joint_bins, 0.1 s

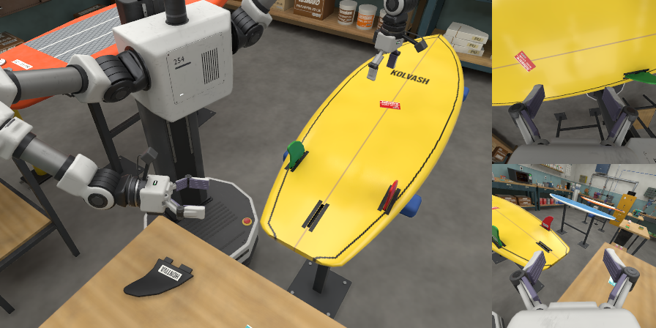R joints 151 59 126 86 -35 -8, 539 -279 196, 68 73 -12, 73 -63 26, 96. L joints 158 31 100 -34 -60 6, 504 430 204, 0 0 -100, 0 -100 0, 96. Torso joints 642. Camera 975 -549 773, -55 48 -69, 67 74 -1

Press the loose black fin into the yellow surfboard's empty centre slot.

125 125 121 109 126 121 247 128 128 128 128 128 128 255 128
